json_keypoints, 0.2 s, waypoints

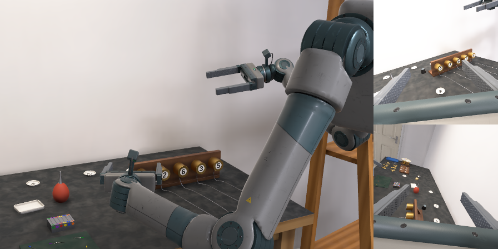R 704 -241 1190, 64 75 -18, 76 -60 23, 128. L 620 250 1024, 63 -77 -11, -77 -64 3, 128. Camera -353 1260 1572, 59 -76 -28, -78 -62 4
{"right": {"points": [626.8, -330.8, 1211.8, 647.4, -196.6, 1173.8, 760.4, -286.0, 1207.2]}, "left": {"points": [544.4, 341.8, 1037.5, 563.3, 202.6, 1026.1, 677.2, 297.0, 1022.3]}}

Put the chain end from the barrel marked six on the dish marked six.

{"left": {"points": [544.7, 341.4, 1037.4, 565.6, 203.8, 1026.0, 675.6, 295.0, 1022.3]}}
